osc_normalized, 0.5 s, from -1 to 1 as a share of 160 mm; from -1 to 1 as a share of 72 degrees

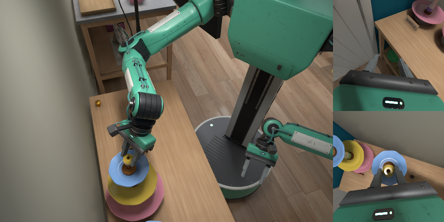R 735 -149 327, 41 -7 -91, -12 -99 2, 37. L 437 195 120, 70 17 -70, 23 -97 -1, 59. Base. Camera 956 170 1051, -48 -37 -79, -62 79 1

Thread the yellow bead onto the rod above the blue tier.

[0.034, -0.005, -0.060, 0.000, 0.000, 0.000, 0.51, 0.000, 0.000, 0.000, 0.000, 0.000, 0.000, -0.08, 0.000, 0.000, 0.000]
